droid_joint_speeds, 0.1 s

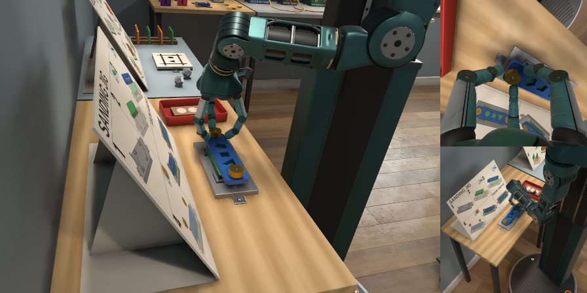R joints 98 4 88 -37 -78 -109, -32 -332 53, 1 1 -100, 97 25 1, 41, tips 0 -29 152, 26 15 152, -25 14 151. Torso joints 835. Base. Camera 673 -388 432, -86 8 -51, 5 100 9

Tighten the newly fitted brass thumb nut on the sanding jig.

[0.30, -0.30, 0.32, 1.01, 1.06, -2.18, 0.70, 0.000, 0.000, 0.000, 0.000, 0.000, 0.000, 0.000, 0.000, 0.000, 0.000, 0.000, 0.000, 0.00]
